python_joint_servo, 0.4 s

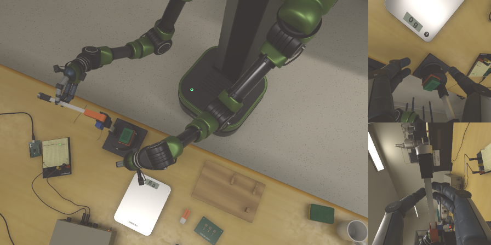R joints 17 21 102 113 -29 89, 752 -291 1043, 95 32 -1, -1 0 -100, 8, tips 0 -14 145, 12 11 146, -12 11 146. L joints -8 52 77 30 -87 160, 745 47 929, 3 -21 -98, 75 -64 16, 75, tips 0 47 145, 12 -46 147, -12 -46 147. Torso joints 414. Base. Camera 781 318 2130, -22 -18 -96, -63 78 0
right.servo_j([0.300, 0.371, 1.780, 1.972, -0.513, 1.550])
right.gripper.move(0.008)
right.move_thumb(0.000, -0.014, 0.145)
right.move_index(0.012, 0.011, 0.146)
right.move_middle(-0.012, 0.011, 0.146)
left.servo_j([-0.134, 0.900, 1.350, 0.524, -1.526, 2.789])
left.gripper.move(0.075)
left.move_thumb(0.000, 0.047, 0.145)
left.move_index(0.012, -0.046, 0.147)
left.move_middle(-0.012, -0.046, 0.147)
torso.move(0.414)
base.move(0.000, 0.000, 0.000)

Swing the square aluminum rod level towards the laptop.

right.servo_j([0.298, 0.367, 1.774, 1.996, -0.507, 1.533])
right.gripper.move(0.000)
right.move_thumb(0.000, -0.003, 0.140)
right.move_index(0.012, 0.003, 0.143)
right.move_middle(-0.012, 0.003, 0.143)
left.gripper.move(0.076)
left.move_index(0.012, -0.045, 0.147)
left.move_middle(-0.012, -0.045, 0.147)
